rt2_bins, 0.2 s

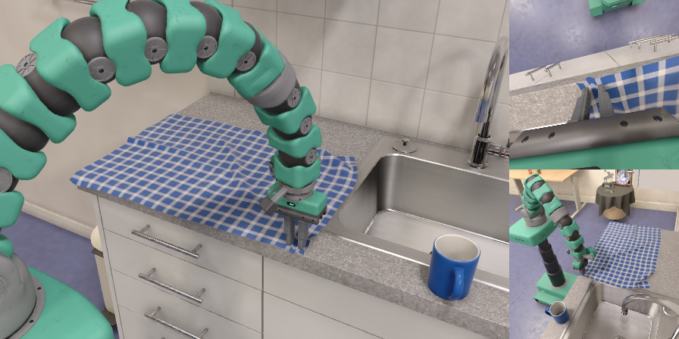R 549 -260 14, 2 -2 -100, 0 100 -2, 15. Camera -257 -625 713, 74 43 -51, 49 -87 -1

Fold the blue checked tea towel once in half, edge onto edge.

0 128 131 127 128 128 128 236
